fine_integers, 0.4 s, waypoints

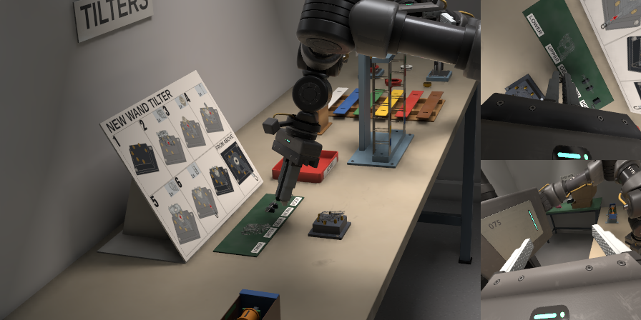R 377 -72 354, -50 86 -7, 86 50 0, 110. L 579 227 70, 22 26 -94, 77 -64 1, 8. Base. Camera -24 1592 672, 43 -84 -33, -90 -44 -6
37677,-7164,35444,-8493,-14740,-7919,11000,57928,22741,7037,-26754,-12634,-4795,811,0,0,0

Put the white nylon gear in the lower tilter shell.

37652,-7213,35478,-8488,-14744,-7928,11000,49853,22491,7121,-26528,-12965,-4641,573,-7,0,1
